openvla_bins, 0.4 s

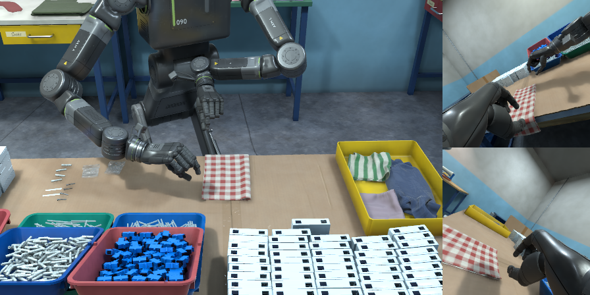R -79 70 1260, 66 71 26, 71 -46 -54, 10, tips 15 29 124, 15 65 125, 6 43 74, -10 41 66, -21 39 60. L -50 -67 1480, 1 100 0, -28 1 96, 12, tips 15 -27 124, 15 -66 125, 6 -44 74, -10 -40 66, -21 -39 59. Base. Camera 808, -1 -85 -53

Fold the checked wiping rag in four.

128 128 128 128 128 128 28 128 128 128 128 128 128 128 128 128 128 128 128 128 128 128 128 127 128 127 128 129 33 128 128 128 128 128 128 128 128 128 128 128 128 128 128 128 128 128 128
